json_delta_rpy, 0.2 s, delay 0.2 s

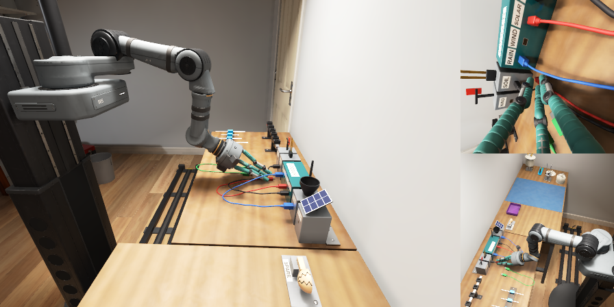R 680 64 23, 84 1 -54, -26 -87 -42, 16. Base. Camera 577 -666 457, -4 90 -42, 100 5 -1

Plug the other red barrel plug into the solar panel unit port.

{"arm": {"position": {"x": -1.1, "y": -1.9, "z": 21.8}, "rotation": {"roll": 1.5, "pitch": 0.3, "yaw": 0.2}, "grip": 0.00}}
